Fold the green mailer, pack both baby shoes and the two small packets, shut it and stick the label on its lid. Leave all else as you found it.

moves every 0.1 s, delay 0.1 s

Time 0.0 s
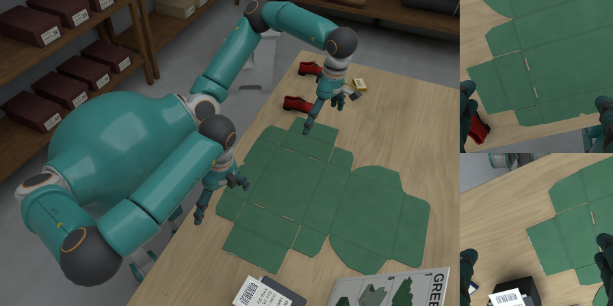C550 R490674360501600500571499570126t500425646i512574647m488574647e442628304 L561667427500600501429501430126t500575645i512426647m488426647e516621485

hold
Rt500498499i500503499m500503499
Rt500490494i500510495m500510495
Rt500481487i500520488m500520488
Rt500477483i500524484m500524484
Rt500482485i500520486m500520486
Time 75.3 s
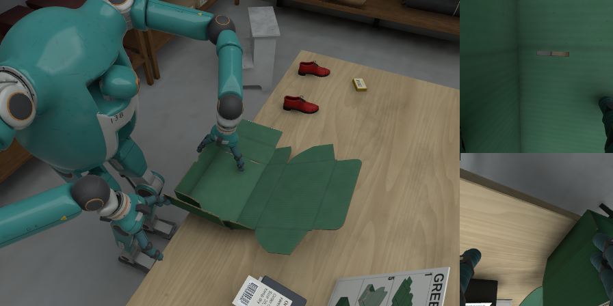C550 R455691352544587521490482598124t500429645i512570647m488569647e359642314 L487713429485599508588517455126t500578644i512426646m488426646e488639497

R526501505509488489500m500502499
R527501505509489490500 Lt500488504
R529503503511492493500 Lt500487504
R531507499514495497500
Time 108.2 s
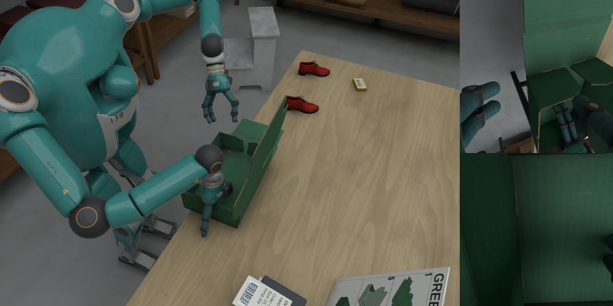C550 R485716380504600500539499592126t500418641i512581642m488581642e418667344 L489697461517581444576453455080t500549646i512453646m488452646e465632564

Rt500507503m500499501 L514508525495511485500e480483521
Rt500499500i500498501m500499501 L514509525495510485500
L514508526495510484500
Rt500498499i500496502m500497502 L514509526494510485500
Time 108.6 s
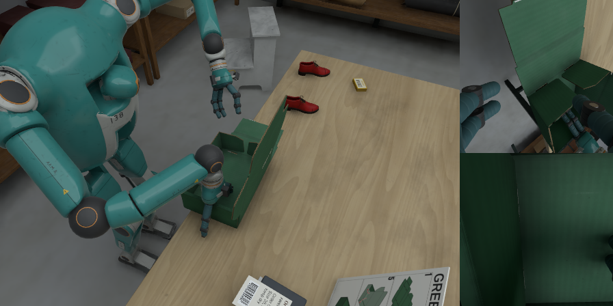C550 R485716379504600499539500592126t500418642i512584641m488583641e418667344 L495700472525572436555435448080t500549646i512453646m488452646e456626572

Ri500495503 L512507521495509488500
Ri500494503 L508505513497506492500
Ri500493504m500495503 L505503507498504494500
L503503506499503496500
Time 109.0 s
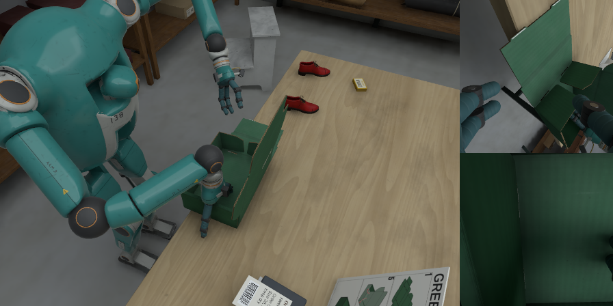C550 R485717379504600499539499592126t500417641i512584641m488583641e418667344 L498702478528565429540425447080t500549646i512453646m488452646e453622574

Ri500492504 L504503507499503496500
Ri500492504m500494503 L507503507499502496500
Ri500491504e504501505 L507504507499502496500e495507505
Rt500501500 L505503507499503497500e482524513
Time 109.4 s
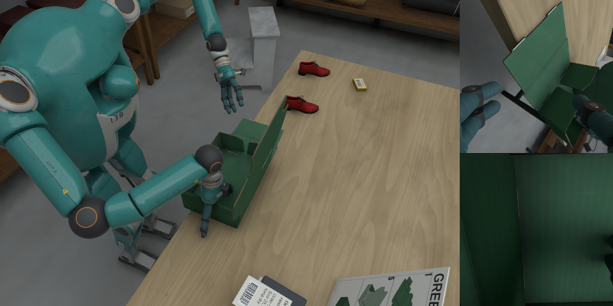C550 R485716379504600499539499592126t500417641i512583642m488582642e418667344 L500703481531562428533422446080t500549646i512453646m488452646e452621574

Ri500491504m500494503 L502502506499503499500e488516509
Rm500494503 Le496500503
Rt500501501i500491505 L503497500
Ri500491504 L500503500500500500500
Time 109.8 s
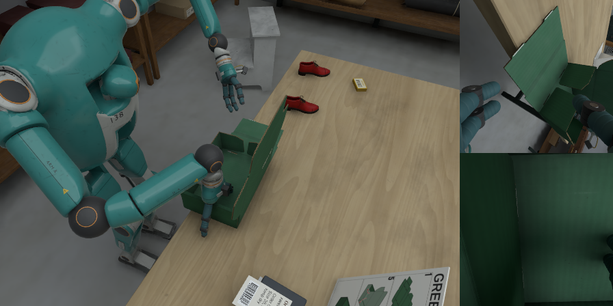C550 R485716380504600500539499592126t500418641i512582642m488582642e418667344 L500703483529562427531421446080t500549646i512453646m488452646e450624576

hold
Ri500490504
Rm500494503 L501503499t500496500i500505500m500505500
L501515496t500488500i500512500m500512500
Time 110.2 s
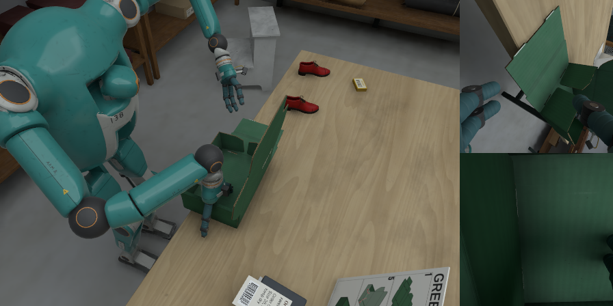C550 R485716380504600499539499592126t500418642i512582642m488581643e418667344 L500704483529561427530421446078t500548646i512453646m488453646e450624576

Ri500490505 L502528494m500512500
L503533493500500501500t500498500i500502500m500502500
L504532492500501501500t500487498i500511499m500511499
Ri500489505m500493502 L507523489t500496499i500503500m500503500
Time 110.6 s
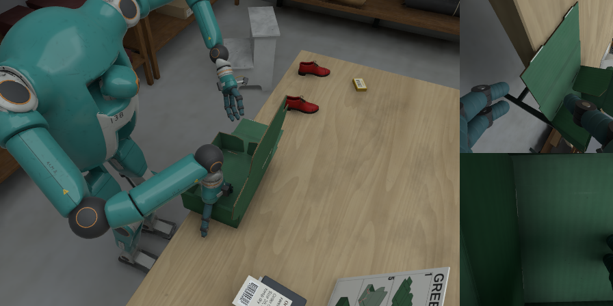C550 R485716380504600500539499592126t500418642i512582642m488581643e418667344 L501716480528561426530421446058t500538646i512463646m488463646e453636573

L511512486t500486498i500511499m500511499
R498511499 L515503483t500504501i500498501m500498501
L514500484
L509499491t500507501
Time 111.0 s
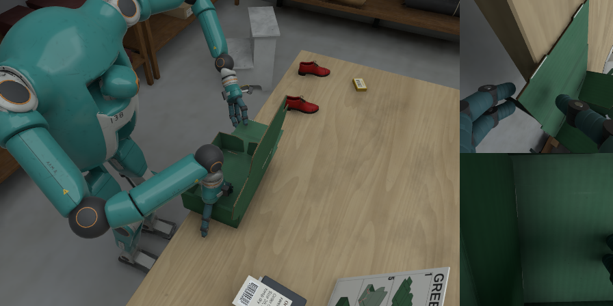C550 R485716380504600500539499592126t500418642i512582642m488580642e418667344 L507719473528561426530421446050t500534645i512467647m488467647e460638567

Ri500489505m500495503 L504498498500499501500i500497500m500498500
L502492501499496505500
L504484502497492509500
L506482503496489511500
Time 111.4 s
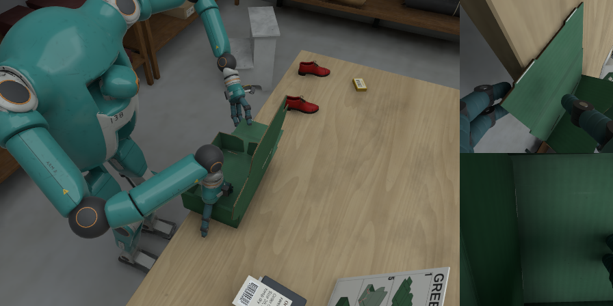C550 R485716380504600500539498592126t500418641i512582642m488581643e418667344 L508715473529561426539422450055t500537646i512464647m488465647e462634567

L505484503496487513500
Ri500488505 L505485502496487514500
L505486502496487513500
L504488501496486513500
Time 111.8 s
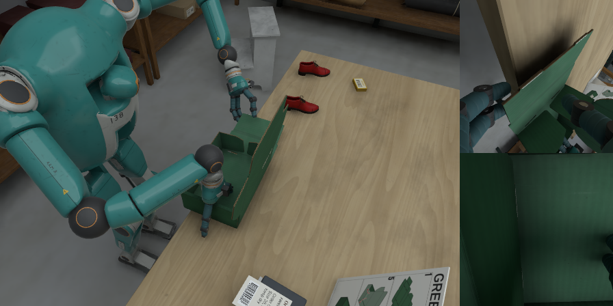C550 R485716380504600500539498592126t500418641i512581642m488580643e418667344 L510708475531562428561429466056t500537646i512464647m488464647e463625566

Rm500496502 L504489501496486513500
L503490501496486513500
L503490502496486513500
L503490501496487513500m500503499
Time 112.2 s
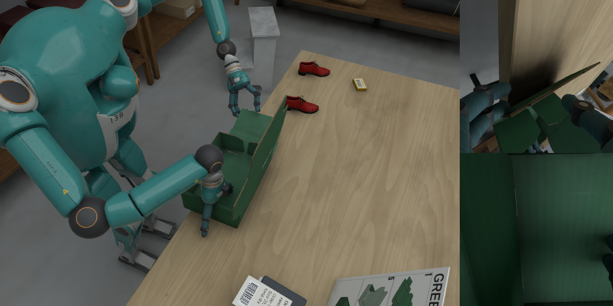C550 R485716380504600500539498592126t500418641i512581643m488580643e418667344 L511703476535563431579441486056t500537646i512464647m488463647e464617564

Rt500501500 L503490501497486512500
L502491500497485512500
L500491498498485512500
L499492498498485512500
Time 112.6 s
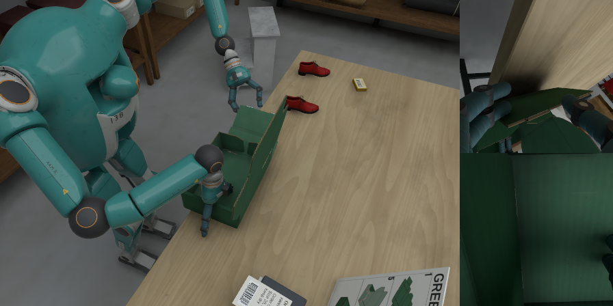C550 R485716380504600500539498592126t500418641i512581642m488580643e418667344 L511699476538566435589456508055t500537646i512464647m488465646e466609561

Ri500488505 L499492497498485512500
Rm500497502 L499493497498485512500
L499492497498485512500
L499492497498485512500
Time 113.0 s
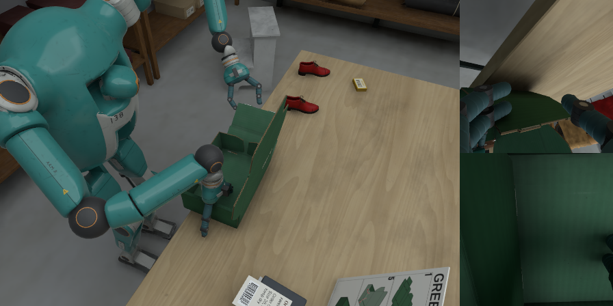C550 R485716380504600500539498592126t500418641i512581642m488581643e418667344 L511696475540570441591473531055t500537646i512464647m488465646e467601557

L498491495498485511500m500501501e501489493
Rm500497501 L497492493499484511500e502493493
Ri500487505 L496492491500483511500e503492493
L495493490500483511500e504494492
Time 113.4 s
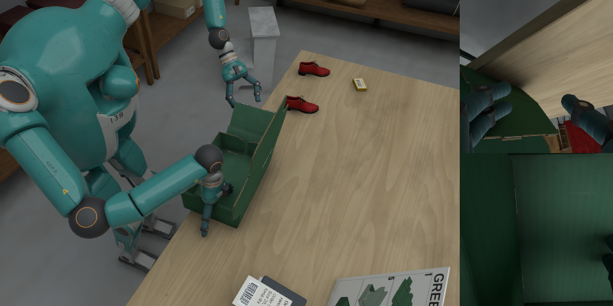C550 R485716380504600500539498592126t500418641i512581642m488581643e418667344 L509692473542575449584488552055t500537646i512464647m488465647e468597554

Rt500500501 L495492489500484510500e505496491
L495493490500484511500e505499492
L494493489501484511500e506502492
L495491485502483510500m500499500e509498485
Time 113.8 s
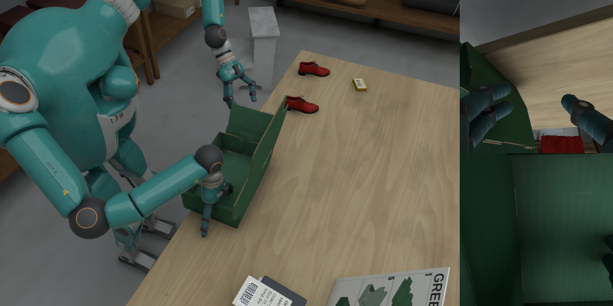C550 R485716380504600500539499592126t500417642i512581642m488580643e418667344 L507688468541581459570501571054t500537646i512464647m488466647e470596551

L494493482503484511500
R497511498t500501500m500498501 L494493478504485511500
L495492475506485511500m500498499
L496494474506487512500
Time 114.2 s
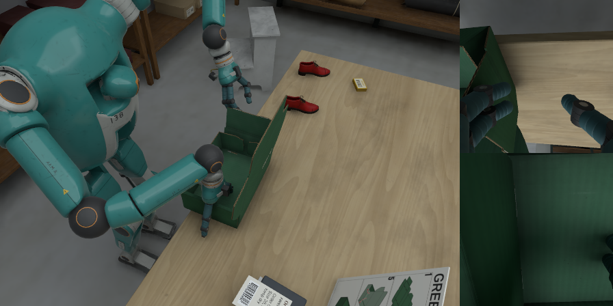C550 R485716380504600500539499592126t500418642i512581642m488581643e418667344 L504685460535589473551507586055t500537646i512464647m488466647e476592537

L497496473505490514500m500497499
L500499471503495516500m500499500
L501502469502499518500
Rt500501500i500486506 L501507469501501515500
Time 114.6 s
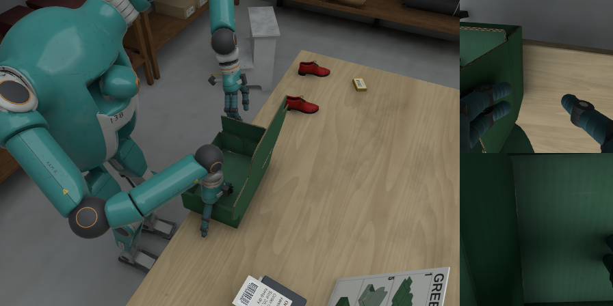C550 R485716380504600500539499592126t500418641i512582642m488581642e418667344 L504684447516597479541513590055t500537646i512465647m488464646e481591522

L499511470500501511500
L499518475e508514475
L500524480e506513476
L501529487i500495500e505515481
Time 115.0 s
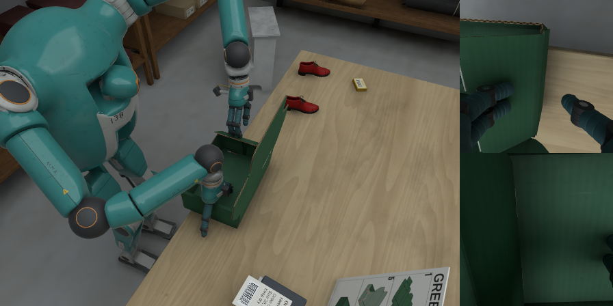C550 R485716380504600500539498592126t500418641i512582642m488581642e418667344 L504691437506598479540517590054t500537646i512468646m488464646e485598512

L501529493e505515487
L501520498500499500500i500495501e503510493
Ri500485507 L501509499i500495501e501504497
Le500499500
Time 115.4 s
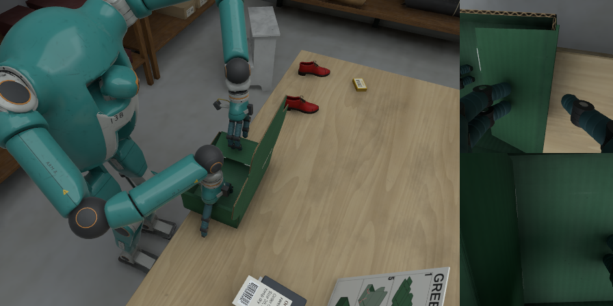C550 R485716380504600500539499592126t500418641i512582642m488581642e418667344 L504698434506597478540518590056t500537646i512463646m488464646e487602508

hold
Li500499501
Rt500500501 Li500500501
Li500501501
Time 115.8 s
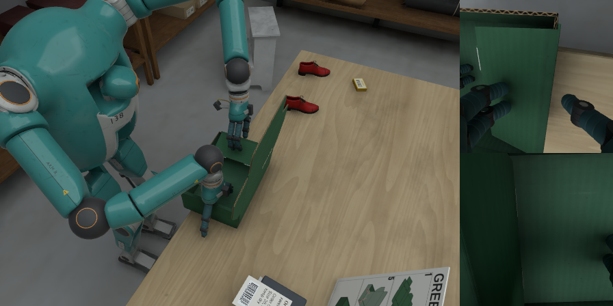C550 R485716380504600500539498592126t500418641i512582643m488581642e418667344 L504698434506597478540518590057t500537646i512461647m488464646e487602508

L501503500t500496500i500504500m500504500
Ri500485506 L499507495502500499500t500495500i500505500m500505500
L498513491504500498500t500495500i500505500
L500517493505500498500t500495500i500505500m500505500
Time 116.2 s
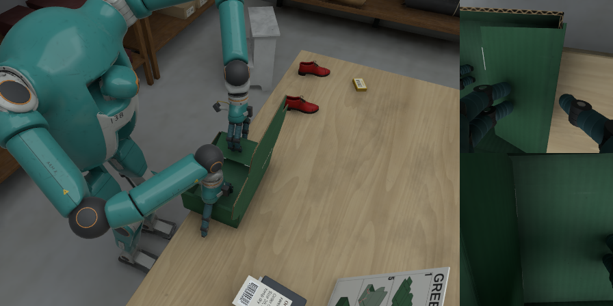C550 R485716380504600500539499592126t500418642i512581643m488581643e418667344 L503701432506598481540515590049t500533646i512465647m488468646e487603504

L503518499505500497500t500499500i500501500m500505500
Rt500501500 L504518501504500497500t500499500
L505518501504500498500t500494499i500504500
Ri500485505 L505516502505500498500t500493498i500505499e499505486
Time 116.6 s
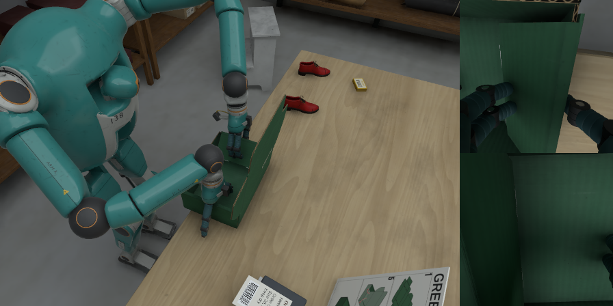C550 R485716380504600500539498592126t500418642i512581643m488581643e418667344 L504708432509599487541509591046t500532646i512467647m488471646e488607498

Rt500501500 L505514503505500497500m500503499
Ri500484505 L505511502504499497500t500495499i500504499m500505499
Rm500498502 L504510502504499498500t500496500i500504500m500506499
Ri500484506 L504507502503500499500t500496500i500504500m500506500
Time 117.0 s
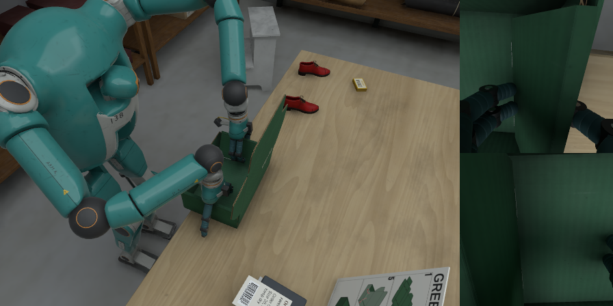C550 R485716380504600500539499592126t500418641i512581642m488581643e418667344 L506712433512599493540501592036t500526644i512472646m488474646e487608493

L503505503t500495499i500505499m500507499
Rm500498501 L502503503t500493498i500506499
L502500502t500493498i500506499m500506499
Ri500484507 L502499502t500493499i500506500m500507499
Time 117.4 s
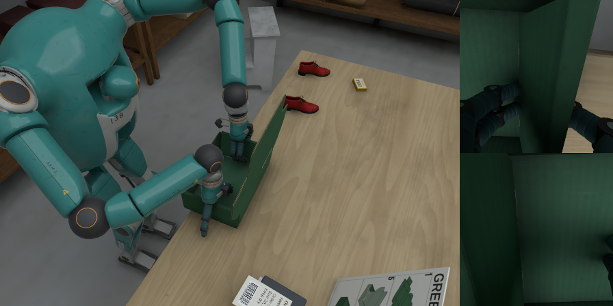C550 R485716380504600500539499592126t500418641i512581642m488581643e418667344 L507713434513599494540500591026t500520643i512477645m488478645e487609494

L502498502t500494499i500506499m500508499
L502498502t500493498i500507498m500509498
L502498502t500492498i500509498m500511497
Lt500491498i500509498m500512497
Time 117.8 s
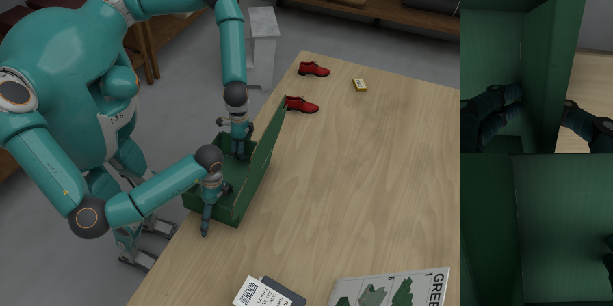C550 R485716380504600500539498592126t500418641i512581642m488581643e418667344 L507713434513599494541500591021t500517643i512479645m488479646e488608494

Lt500491497i500510497m500513496
Lt500490496i500511497m500514496
Rt500500501 Lt500488496i500512497m500515496
Lt500488495m500514495
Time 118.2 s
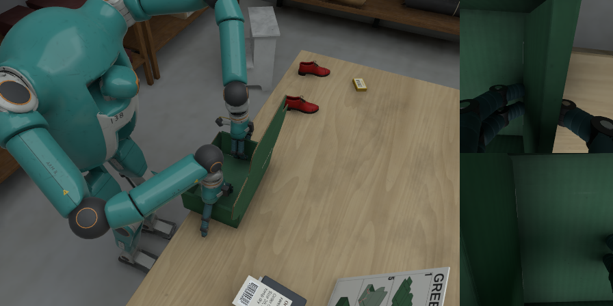C550 R485716380504600500539498592126t500418641i512581642m488581643e418667344 L507713435513599494541500591016t500515644i512482645m488483646e488608495

Lt500486495i500511497m500514495
Rm500497500 Lt500486494i500511496m500515494
Lt500485493i500511496m500515494
Rm500498500 Lt500484493i500512496m500515494
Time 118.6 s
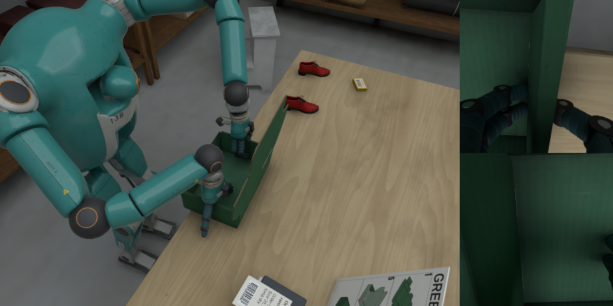C550 R485716380504600500539498592126t500418642i512581643m488580642e418667344 L507713435513599494540500591009t500513643i512487644m488487645e488608495

Rt500501500 Lt500484493m500514495
Lt500483492i500509497m500513495
Rt500501499 Lt500482491i500509497m500513495
L499499497t500491496i500504498m500507497
L499500496t500501500i500500499m500500499
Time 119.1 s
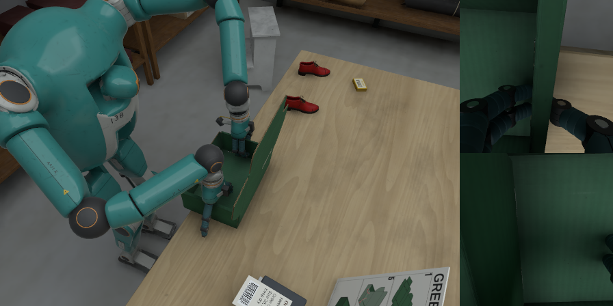C550 R485716380504600500539498592126t500418641i512581643m488580642e418667344 L507713435513599495540500592005t500511643i512490644m488490645e488608495

Rm500499501 L498501495t500502500i500498500m500498500
L498502495t500502499i500497500m500497500
Rm500499502 L498504496t500501499i500495500m500495500
Rt500500501 L498505496t500501499
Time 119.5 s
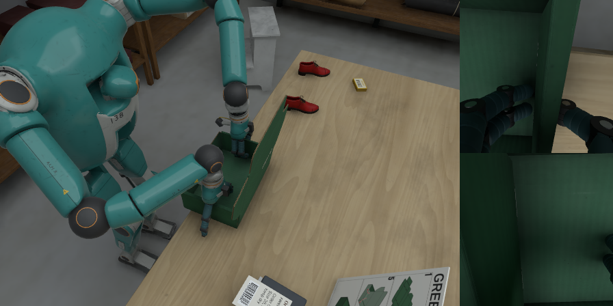C550 R485716380504600500539498592126t500419641i512581643m488581642e418667344 L507713434513599494540500592013t500517644i512487644m488487645e487609494

hold
L499502497t500498499
hold
Lt500496499
Rt500499500i500485506
Rm500498500 Lt500503501i500499503m500500502
L500500499
L500499500t500503501i500500502m500501502
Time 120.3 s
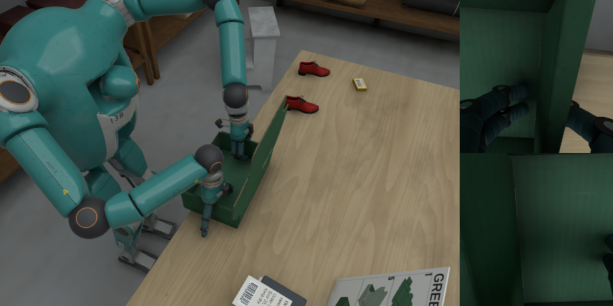C550 R485716380504600500539498592126t500417642i512581643m488581643e418667344 L507713434513599494540500592020t500521644i512484645m488484645e487609493

Rt500501500 L501499502i500504501m500503501
L502499502i500505500m500504500
L502498502i500505500m500505500
Li500506500m500505500
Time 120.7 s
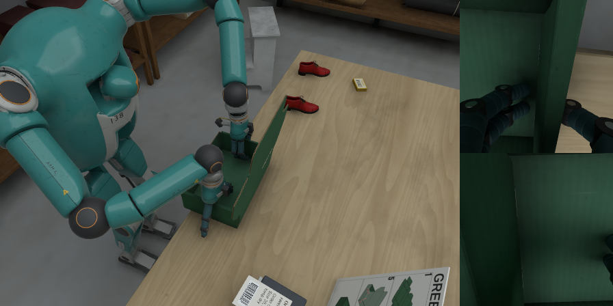C550 R485716380504600500539498592126t500417641i512581643m488581642e418667344 L507713434513599494540500591018t500522645i512487647m488487647e488608494

L501500501i500505500m500505500
Li500505500m500505500
Li500506500m500506500
Rt500502500 Lt500493498i500506497m500506497
